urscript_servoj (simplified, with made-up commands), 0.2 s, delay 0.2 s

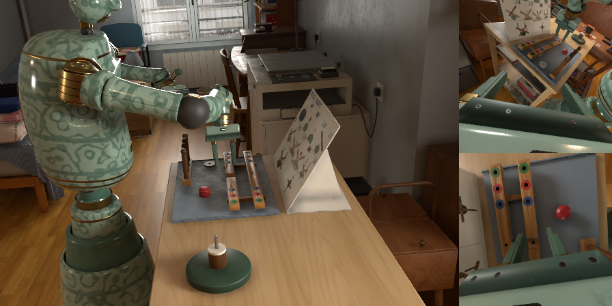R joints 82 20 -93 94 115 -128 30, 458 -123 878, 0 -35 -94, -100 -2 1, 45. L joints -42 64 30 122 138 -53 126, 355 307 947, 41 -78 -47, -85 -51 11, 110. Torso joints 323. Base. Camera 320 -1533 1486, 10 92 -38, 99 -13 -6
right: servoj([1.4285, 0.3424, -1.6314, 1.6367, 2.0075, -2.2362, 0.5206])
right: rq_move(151)
left: servoj([-0.7257, 1.1252, 0.5167, 2.1301, 2.4021, -0.9323, 2.2045])
left: rq_move(0)
set_torso([0.323])
set_base([0.000, 0.000, 0.0000])

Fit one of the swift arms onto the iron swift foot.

right: servoj([1.3886, 0.1412, -1.6046, 1.3619, 1.9770, -2.2158, 0.5367])
left: servoj([-0.7251, 1.1248, 0.5153, 2.1302, 2.4022, -0.9319, 2.2036])
